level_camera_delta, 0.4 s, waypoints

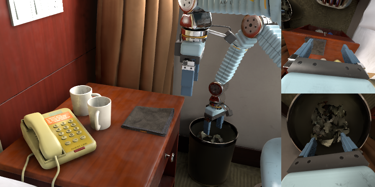R 354 737 1119, 1 100 0, -81 1 -59, 80. L 137 306 686, 0 100 0, -32 0 -95, 94. Camera 1007, 0 44 90, 100 -1 0

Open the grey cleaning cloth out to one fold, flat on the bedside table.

R500420500 L500420501500500500500
